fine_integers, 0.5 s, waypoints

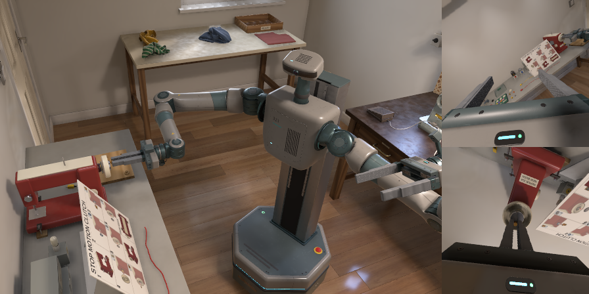R 749 -380 219, 92 -39 1, 38 91 -18, 11. L 488 509 513, 81 -55 -22, -59 -70 -40, 128. Base. Camera 1283 722 1149, -58 -56 -59, -71 71 3
74897,-37971,21896,1680,15746,-4558,1057,48776,50905,51312,20646,-11611,18941,12800,0,0,0

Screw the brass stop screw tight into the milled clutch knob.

75142,-38069,21920,7697,13848,1768,0,48777,50914,51314,20642,-11622,18955,12800,-4,2,0
